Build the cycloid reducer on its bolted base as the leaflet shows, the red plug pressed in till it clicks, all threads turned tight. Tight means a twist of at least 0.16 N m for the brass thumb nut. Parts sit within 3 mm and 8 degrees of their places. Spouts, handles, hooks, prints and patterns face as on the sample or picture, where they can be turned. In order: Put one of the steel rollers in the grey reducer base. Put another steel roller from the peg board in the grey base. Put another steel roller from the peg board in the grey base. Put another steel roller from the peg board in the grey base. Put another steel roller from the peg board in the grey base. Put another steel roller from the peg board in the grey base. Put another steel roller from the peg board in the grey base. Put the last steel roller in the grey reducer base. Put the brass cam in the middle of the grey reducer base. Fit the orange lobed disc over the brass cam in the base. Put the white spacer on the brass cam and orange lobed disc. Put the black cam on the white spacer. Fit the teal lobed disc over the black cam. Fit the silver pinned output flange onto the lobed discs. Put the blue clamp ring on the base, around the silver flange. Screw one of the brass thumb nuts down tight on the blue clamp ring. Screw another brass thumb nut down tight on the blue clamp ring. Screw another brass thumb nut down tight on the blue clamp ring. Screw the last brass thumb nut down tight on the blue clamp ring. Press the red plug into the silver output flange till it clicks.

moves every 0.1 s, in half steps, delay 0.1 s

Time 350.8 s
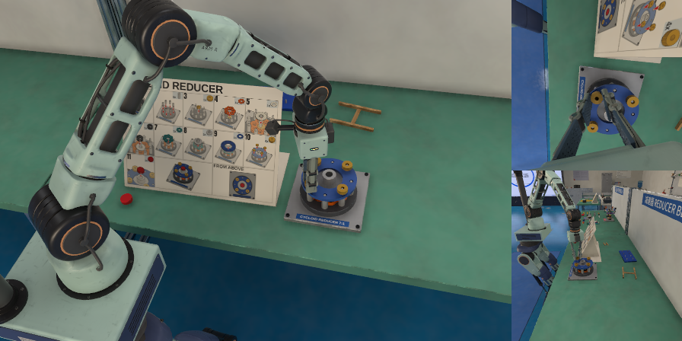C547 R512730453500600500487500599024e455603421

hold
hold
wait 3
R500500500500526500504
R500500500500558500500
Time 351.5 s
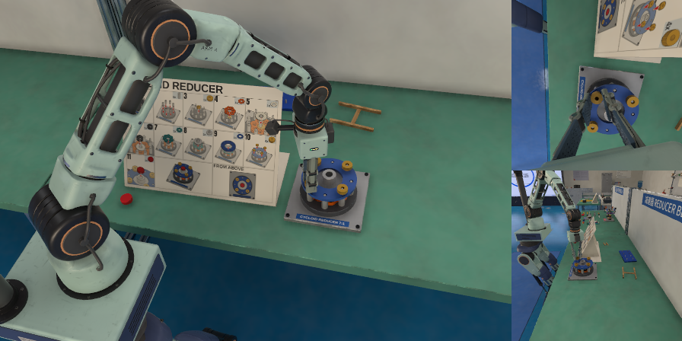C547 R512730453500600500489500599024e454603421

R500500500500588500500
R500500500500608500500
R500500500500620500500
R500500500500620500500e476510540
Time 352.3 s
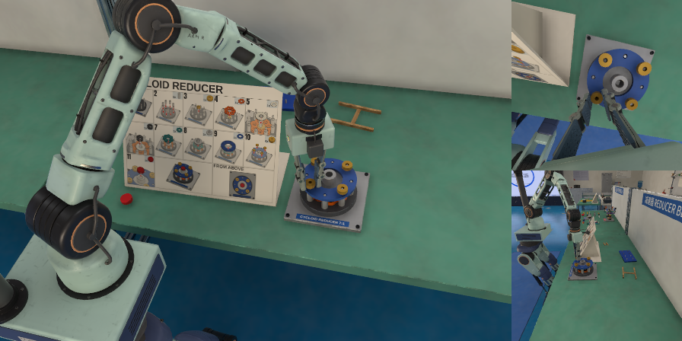C547 R513730453500600500600500509024e447605433

R498500501500620500500
R498500501498618501500e479522540
R498500501498618501500
R498500501500622500500
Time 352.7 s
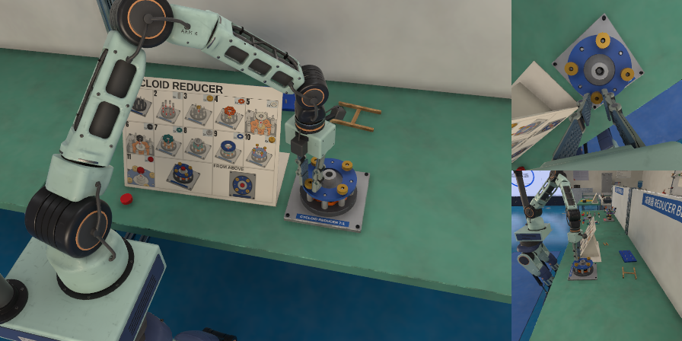C547 R513730453500600500570500429024e443609440

R498500501500622500500e479526535
R498500501500622500500
R498500501500620500500
R498500501500620500500e482530535
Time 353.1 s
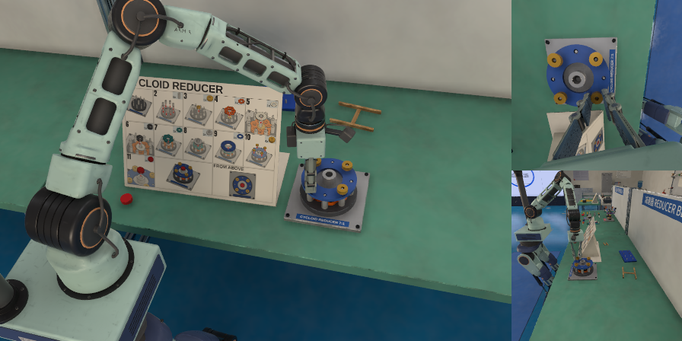C547 R513730453500600500486500401024e439614448

R498500501500620500500
R498500501500622500500
R498500501500618500500e484534528
R497500503500620500500
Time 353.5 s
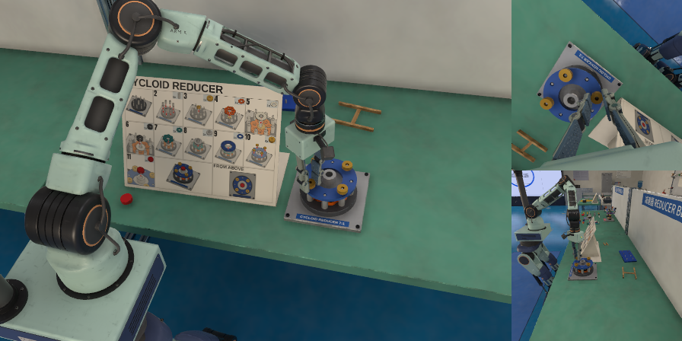C547 R513730453500600500414500449024e435620454

R497500503500618500500
R497500503500620500500e489534524
R497500503500622500500
R497502503500618500500
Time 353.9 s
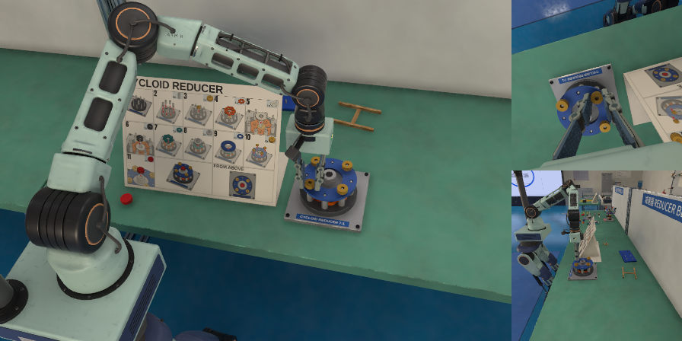C547 R513730453500600500407500536024e432627460

R497502503500618500500e492534519
R497502503500618500500
R497502503500592500500
R497502503501566502512e498522510
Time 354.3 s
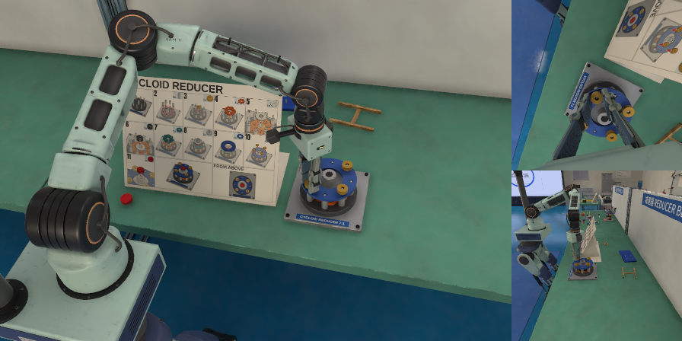C547 R513730453500600500465500594024e430634464

R498502501501534502500
R498500501
R500500497500502500500
hold
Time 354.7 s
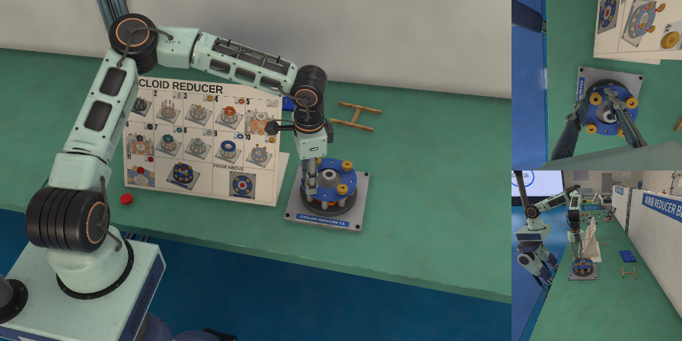C547 R512730454500600500486500599037e429637465

hold
hold
R500500500500472500500
R500500500500442500500
R502500499499412498500
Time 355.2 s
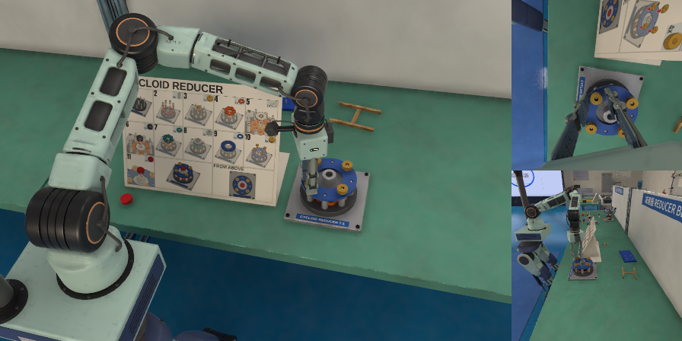C547 R512730453500600501479499598037e430636465

R500500500500390500500e507474487
R500500500500382500500
R502500499500380500500
R502498499500380500500e509468480
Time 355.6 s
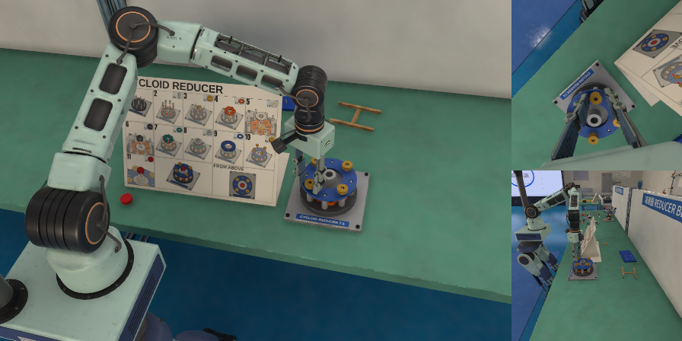C547 R513730453500600500418500557037e431630462

R501498502500378500500
R501500502502378499500
R500500500502380499500e513468474
R500500500500382500500
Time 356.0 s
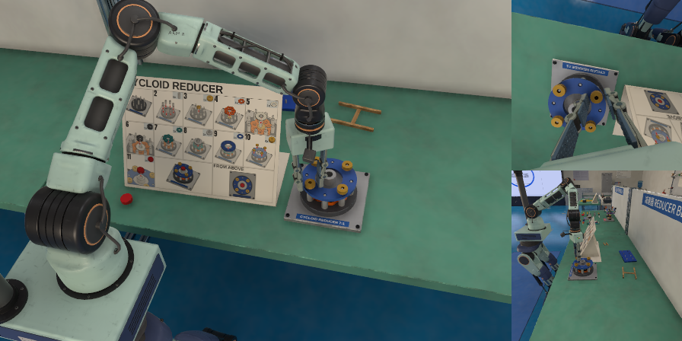C547 R513730453500600500404500471037e434623456

R500500500500382500500
R502498499500378500500e516472472
R500498500500380500500
R500500503500378500500
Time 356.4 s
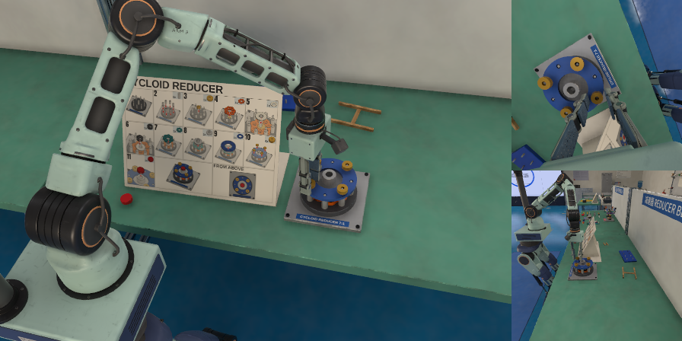C547 R513730453500600500462500407037e437617451

R500500500500382500500
R500500500500382500500
R500500500500380500500e517478470
R500500500500382500500
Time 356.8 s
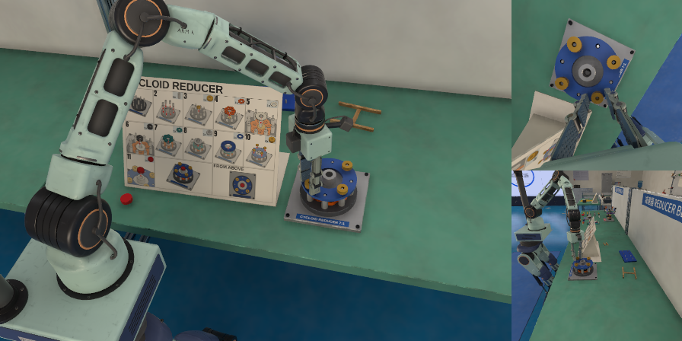C547 R513730453500600500550500413037e441611443

R500500500500380500500
R500498500500380500500
R500498500500380500500e518486468
R500500500500380500500
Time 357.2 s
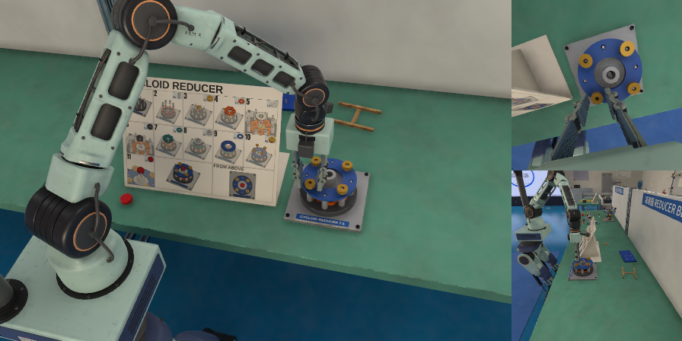C547 R513730453500600500599500484037e446607436

R500500500500382500500
R499500498500380500500
R499500498501380502500e519492469
R500500500501380502500
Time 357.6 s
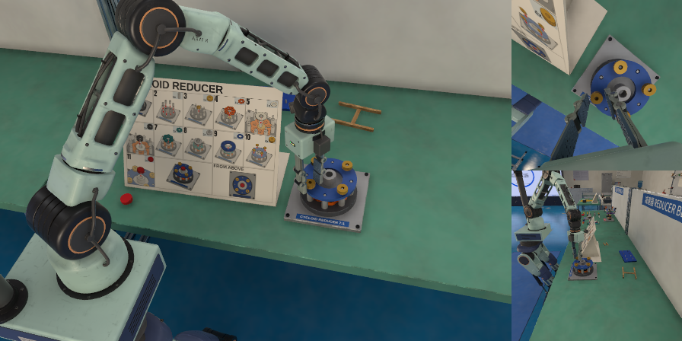C547 R513730453500600500574500567037e450604429

R500500500500384500500
R502500499500406500500
R499500498500434500484
R500500500500468500500
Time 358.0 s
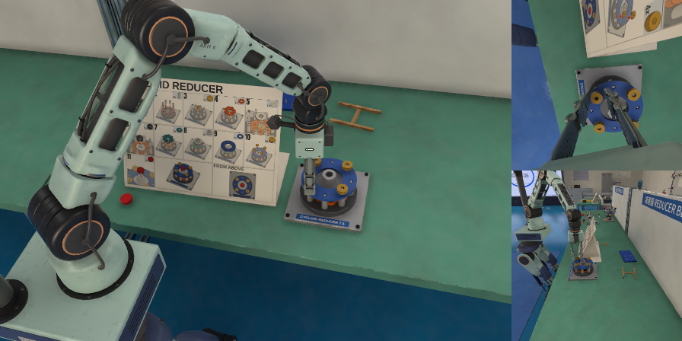C547 R513730453500600500501500600037e454603422

R498500501502490499500
hold
R500500500500500500500
hold
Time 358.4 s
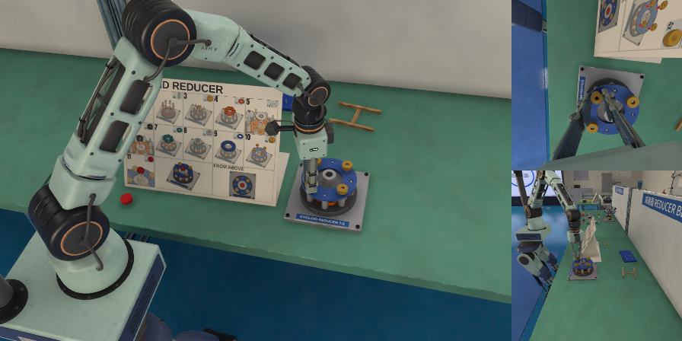C547 R512730453500600500486500599025e454603421

R500500500500500500493
R500500500500500500504
hold
hold
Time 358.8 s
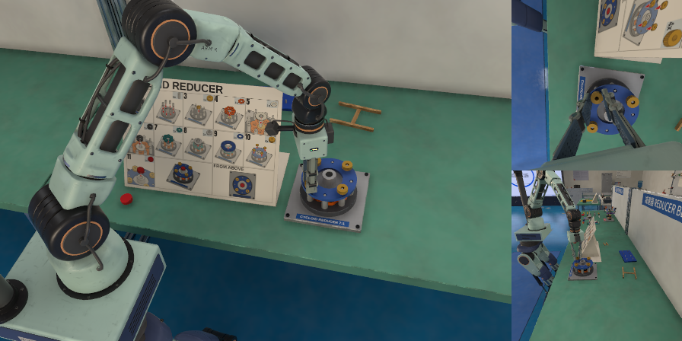C547 R512730453500600500486500599025e454603421

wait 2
R500500500500528500500
R500500500500560500500
R500500500500588500500
R500500500500608500500e479506535
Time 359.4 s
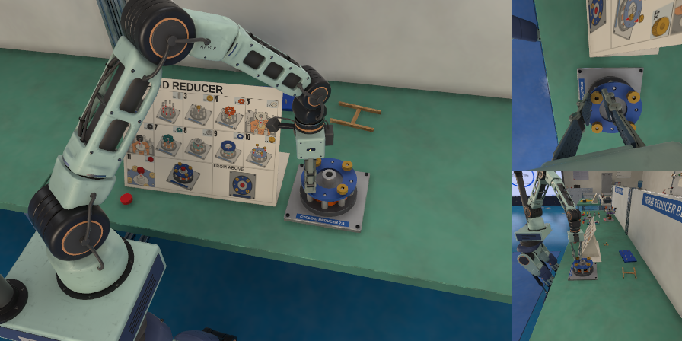C547 R512730453500600500508500600025e454603422

R500500500500616500500
R500500500500620500500
R498500501500620500500
R498500501500622500500e478514539
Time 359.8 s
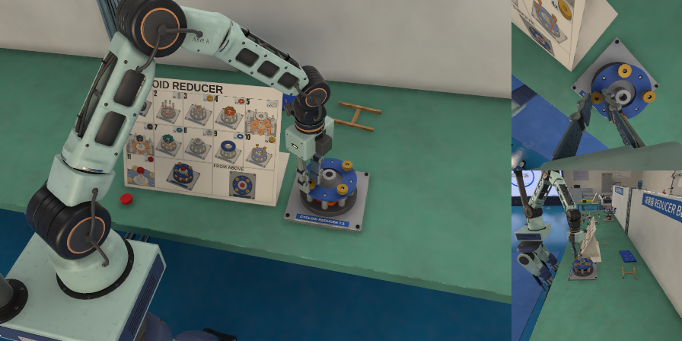C547 R513730453500600500579500561025e450604429

R500500503500620500500
R500500503498620501500
R500500503500620500500
R498500501500620500500e478520536
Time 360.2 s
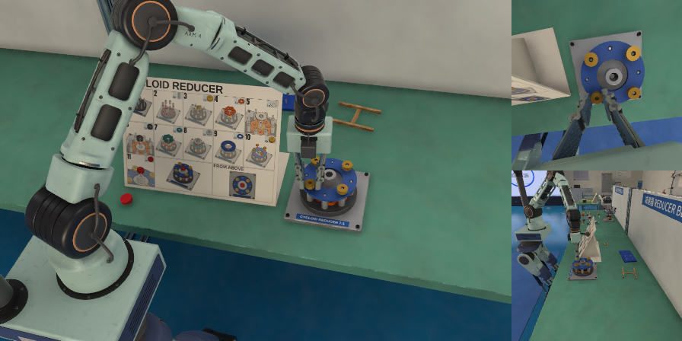C547 R513730453500600500597500475025e445607437

R498500501500620500500
R498500501500620500500
R498500501500620500500e482526535
R498500501500618500500
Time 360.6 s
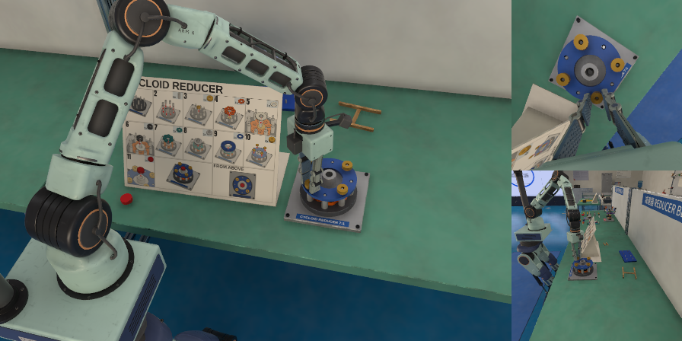C547 R513730453500600500541500409025e441611444

R498500501500620500500
R498500501501620502500e482532535
R498500501500618500500
R498500501500620500500
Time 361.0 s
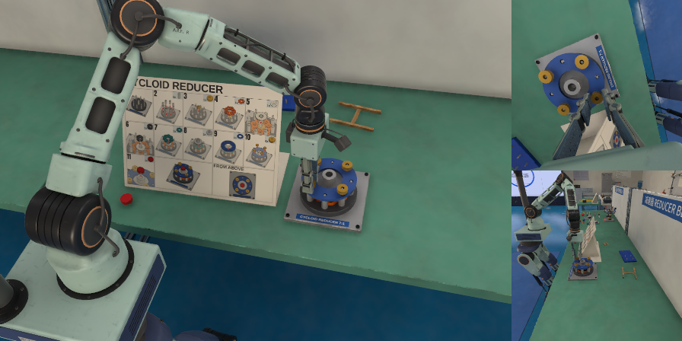C547 R513730453500600500454500411025e437618452

R498500501500622500500
R498500501500622500500e486534527
R498500501500622500500
R497500503500620500500
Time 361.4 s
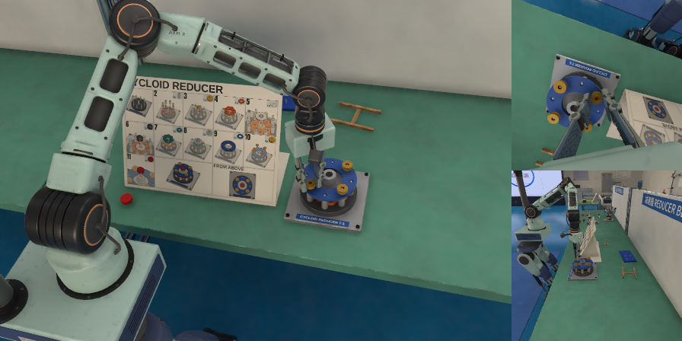C547 R513731453500600500402500480025e433624458

R497500503500618500500e489534522
R497500503501618502500
R497500503500618500500e492534519
R497500503500614500500
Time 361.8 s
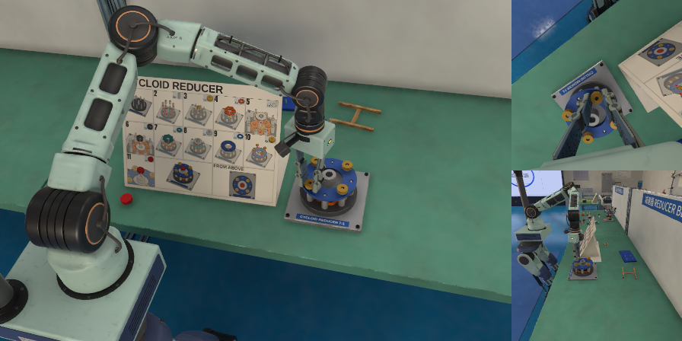C547 R513731453500600500423500564025e431631462

R497500503501596502500
R497500503501568502511e498518507
R497500503501534502500
hold
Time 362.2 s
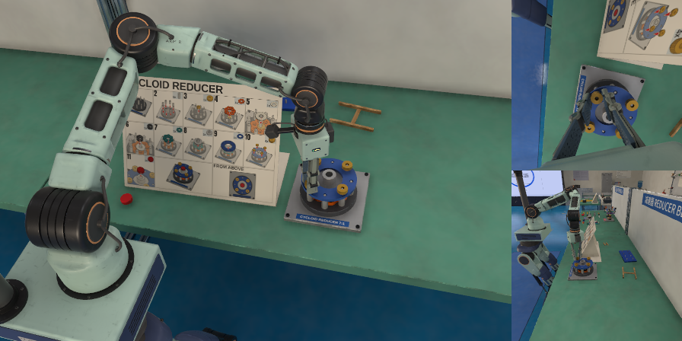C547 R513731453500600500482500598025e429636465

hold
hold
hold
hold
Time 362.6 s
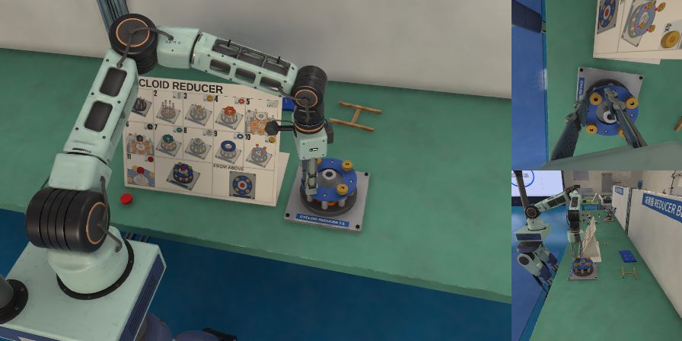C547 R512730453500600501487499599036e429637465

hold
R502500499499474498500
R502500499499444498500
R500500500500416500500e505480491
R500500500500398500500
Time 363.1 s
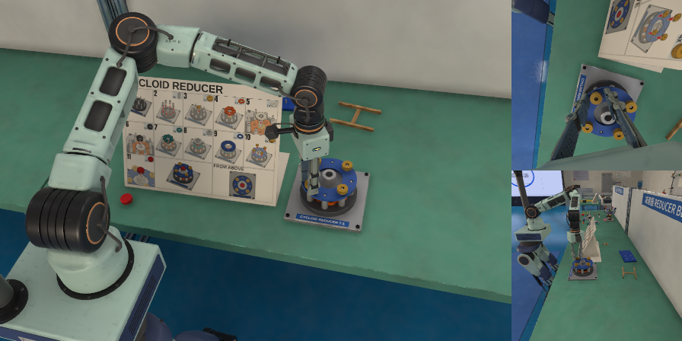C547 R513731453500600500467500594036e430635464

R502500499500388500500
R500500500500388500500e510474484
R500500500500388500500
R500500500500384500500
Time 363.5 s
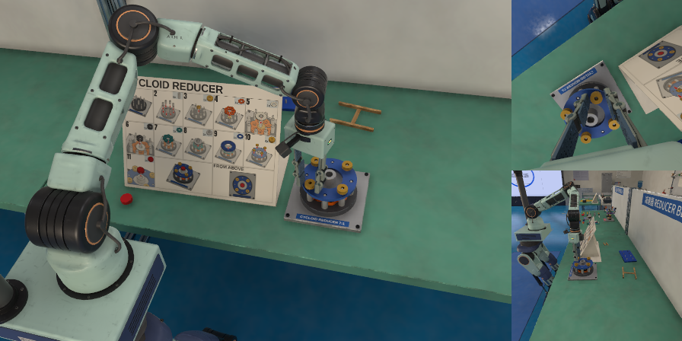C547 R513731453500600500410500543036e432629461

R502498499500384500500e511470478
R503498500500388500500
R500500503500386500500
R500500500502386499500e514470476
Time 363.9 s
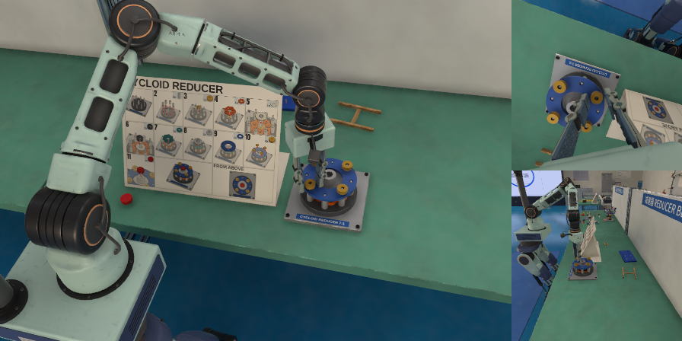C547 R513731453500600500409500460036e434623456

R500500500502386499500
R500500500500388500500
R500500500500388500500
R500498500500388500500e516478472
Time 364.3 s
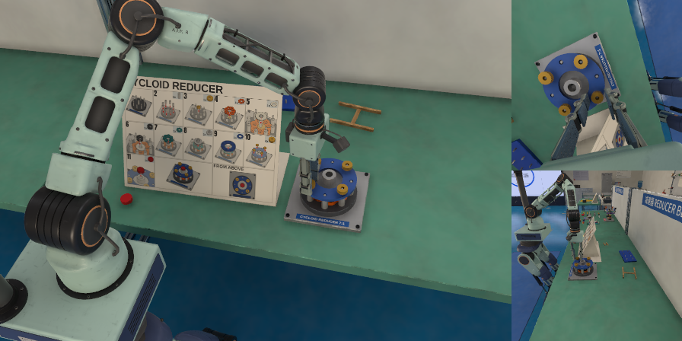C547 R513731453500600500470500404036e437616450

R500498500500386500500
R498500501500386500500
R500500500500388500500
R500500500500386500500
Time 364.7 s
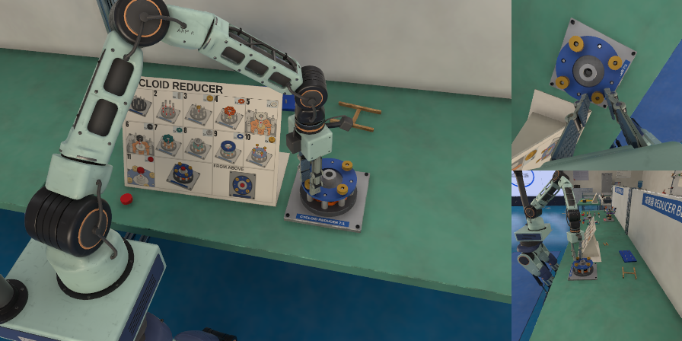C547 R513731453500600500551500414036e441611444

R500500500500386500500e516484472
R500498500500386500500
R500500500500388500500
R502500499500386500500
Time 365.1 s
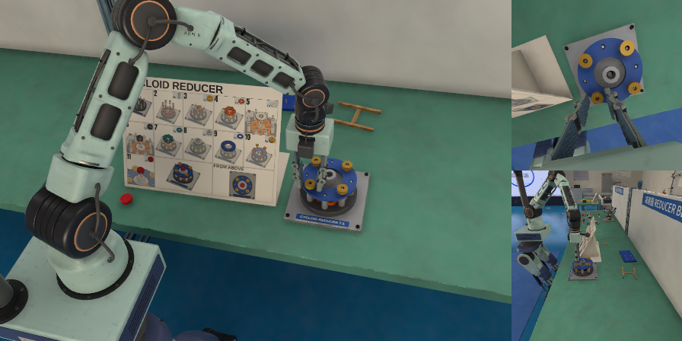C547 R512731454500600500598500482036e445607437

R500500500500388500500
R500498500502386499500e516488472
R499500498502386499500
R499500498500386500500
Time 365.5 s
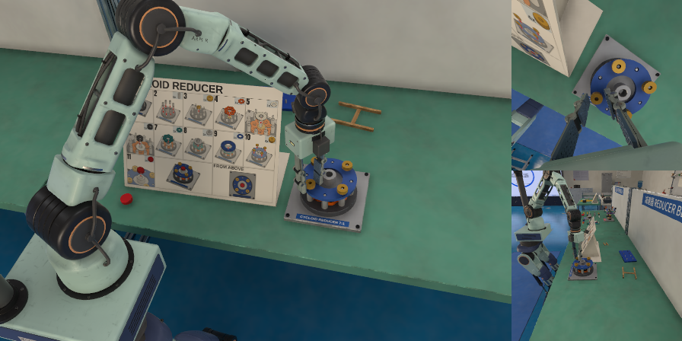C547 R513731453500600500578500562036e449605430

R499500498500386500500
R500500500500384500500
R499502498500386500500e531496452
R502500499500390500500e543498432
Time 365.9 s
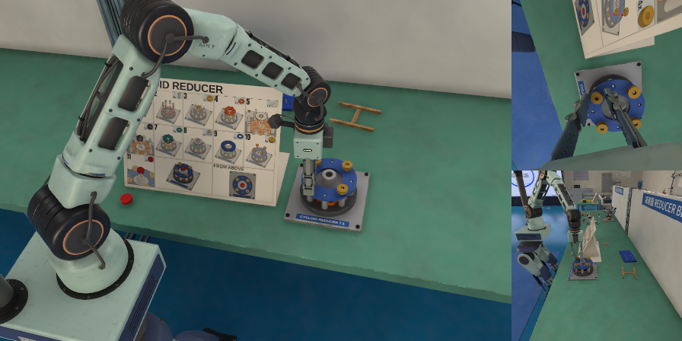C547 R512731453500600500505500600036e454603423

R503500497500414500500e543502432
R502498499500438500480e544508433
R498500501500468500500
hold
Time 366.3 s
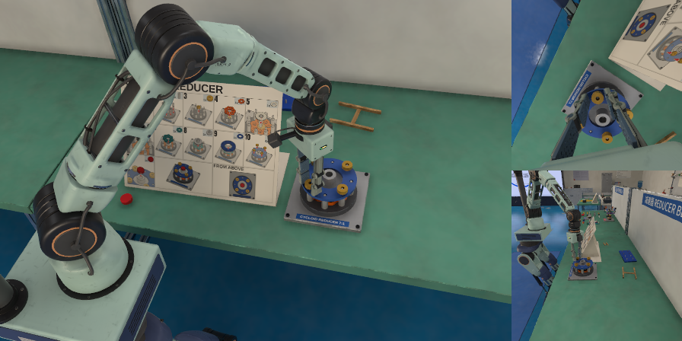C547 R512731453500600499442501582034e462603409

hold
hold
hold
hold
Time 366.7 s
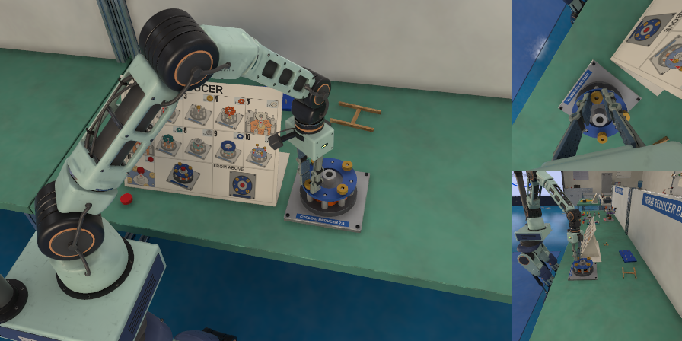C547 R512731453500600500438500579025e463604407

hold
R502500499500528500500e508504488
R502500499501560502500
R500500500501588502500
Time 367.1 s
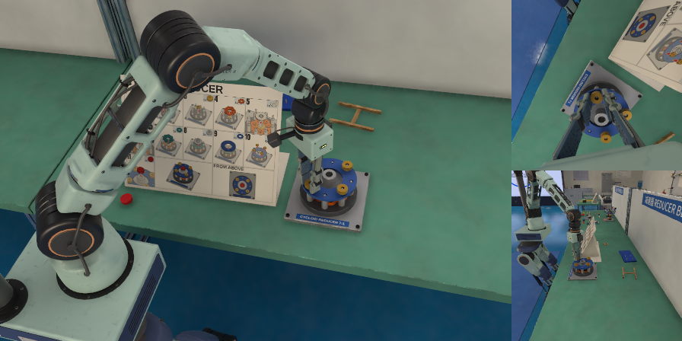C547 R512731453500600500450500587025e464604407

R500500500500610500500
R500500500500618500500
R500500500500622500500
R500500500500620500500
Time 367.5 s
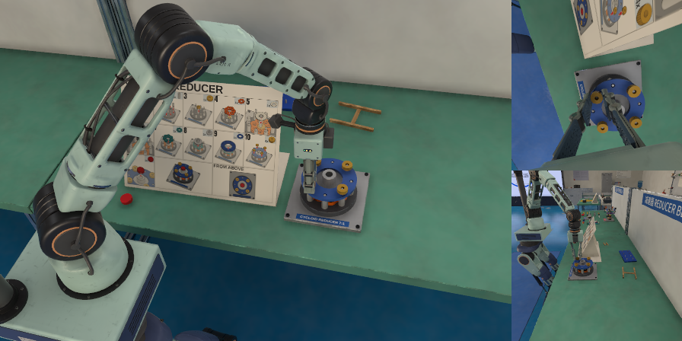C547 R513731453500600501528500596025e461603411

R500500500500620500500
R500500500498620501500
R498500501498620501500
R500500503500622500500
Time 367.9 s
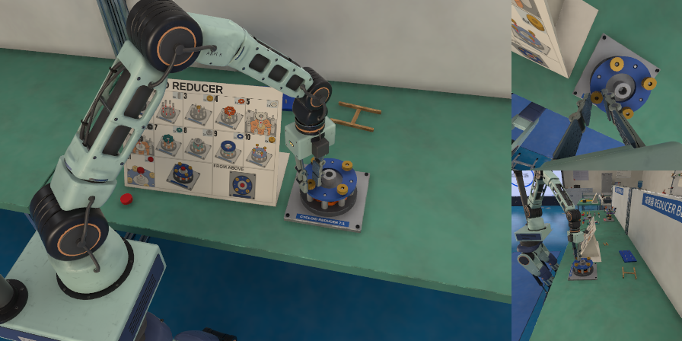C547 R513731453500600501593500538025e457603418

R501500502500618500500
R501500502500620500500
R501500502500618500500
R501500502500622500500e476510540
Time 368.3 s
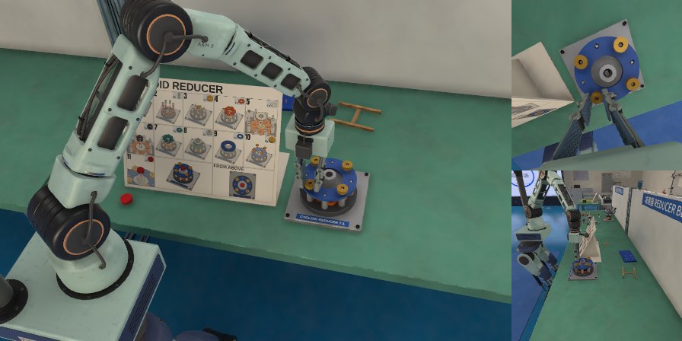C547 R513731453500600500587500451025e453603424

R501500502500620500500
R501500502500622500500
R501500502500620500500
R501500502500620500500
